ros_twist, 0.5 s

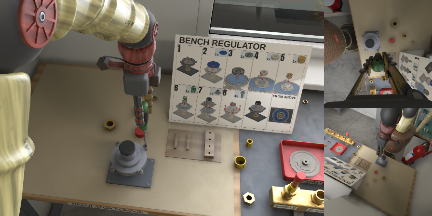R 478 -96 259, 0 0 -100, 100 -9 0, 30. Camera -37 -179 950, 61 4 -79, 7 -100 1

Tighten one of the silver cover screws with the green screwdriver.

twist: {linear: {x: 0.009, y: 0.001, z: 0.000}, angular: {x: 0.02, y: 0.00, z: -2.19}}
gripper: {position: 0.021}
